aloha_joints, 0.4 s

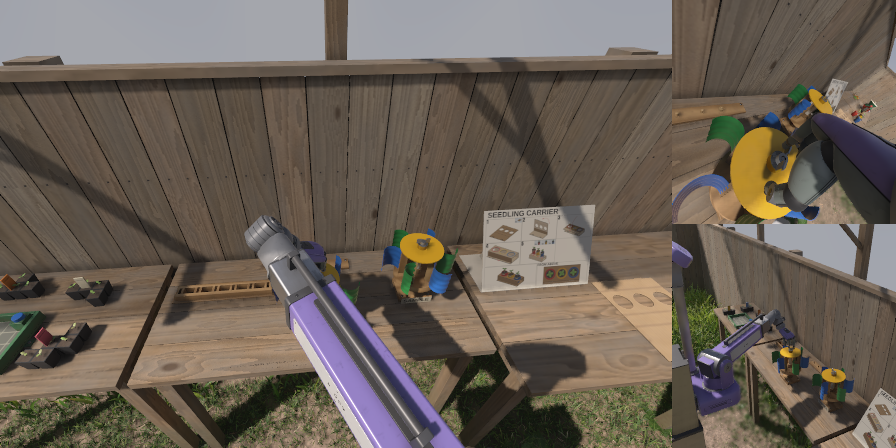R joints -26 98 63 -37 -96 85, 596 148 259, 0 1 -100, 45 -89 -1, 29, tips 15 15 122, 16 82 123, 7 36 87, -9 32 78, -18 32 70. Torso joints 704. Base. Camera 41 159 875, 77 -12 -63, -15 -99 0
[-0.456, 1.714, 0.063, -0.640, -1.677, 1.479, 0.31, 0.015, 0.015, 0.122, 0.016, 0.082, 0.123, 0.007, 0.036, 0.087, -0.009, 0.032, 0.078, -0.018, 0.032, 0.070, 0.704, 0.000, 0.000, 0.000]

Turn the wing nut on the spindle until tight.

[-0.455, 1.713, 0.059, -0.641, -1.677, 1.480, 0.31, 0.015, 0.015, 0.122, 0.014, 0.083, 0.122, 0.006, 0.036, 0.086, -0.009, 0.031, 0.078, -0.018, 0.032, 0.070, 0.704, 0.000, 0.000, 0.000]
